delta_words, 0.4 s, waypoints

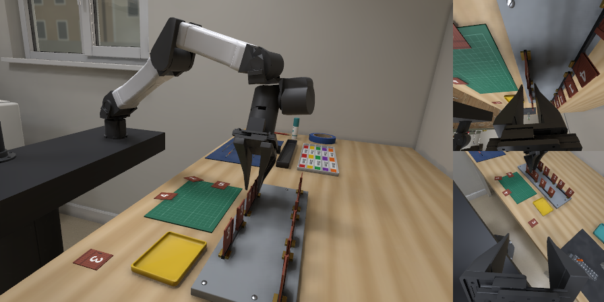R -310 78 318, 63 71 33, 51 -5 -86, 75. L 68 224 533, -17 85 -50, 95 0 -32, 22. Camera 278, 2 28 96, 100 -6 0

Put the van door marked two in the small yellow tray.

L right 2 up 2 near 1 tipaway 0
